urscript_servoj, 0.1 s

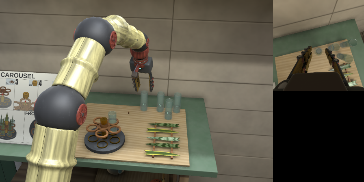R joints 35 32 20 64 0 42 0, 704 -466 1003, 31 -21 -93, -57 -82 0, 53. Torso joints 177. Camera -454 -66 1665, 83 -26 -49, -29 -96 1
servoj([0.6073, 0.5506, 0.3501, 1.1162, 0.0042, 0.7341, -0.0017])
rq_move(153)
set_torso([0.177])

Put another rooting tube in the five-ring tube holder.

servoj([0.6066, 0.5654, 0.3647, 1.1199, 0.0038, 0.7013, -0.0008])
